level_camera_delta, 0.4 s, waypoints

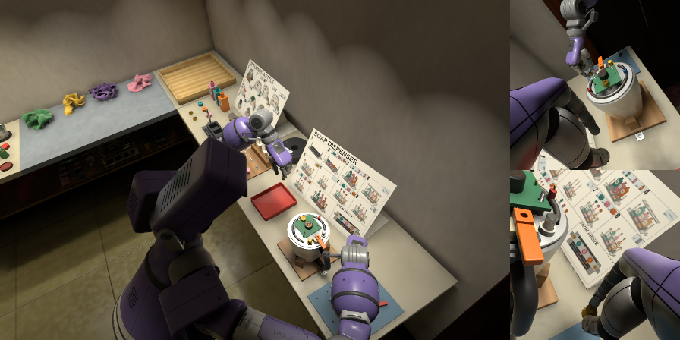R 218 1029 501, 0 100 0, 40 0 92, 4, tips 15 32 124, 16 59 125, 6 44 66, -10 41 58. L -1 891 779, 0 100 0, -63 0 78, 10, tips 15 -29 124, 16 -65 125, 7 -43 74, -10 -41 65. Base. Camera 1151, -8 74 67, 99 11 0

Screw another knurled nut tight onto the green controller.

R453420545500488500496t501509498i501491497m500500497r500501498 L500499500500500500499t500499500i500501500m499500500r500500500 B500500500
